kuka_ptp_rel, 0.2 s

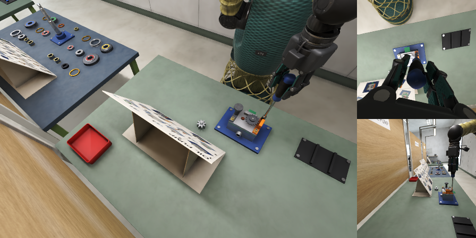R joints 154 3 41 86 -19 -76 81, 683 85 278, 0 0 -100, 62 78 0, 42. Torso joints 408. Base. Camera 1113 -22 674, -44 -29 -85, -43 90 -8

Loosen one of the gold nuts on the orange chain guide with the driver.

PTP_REL {A1 2.74, A2 -3.95, A3 -5.52, A4 -0.25, A5 6.54, A6 1.14, A7 18.66}
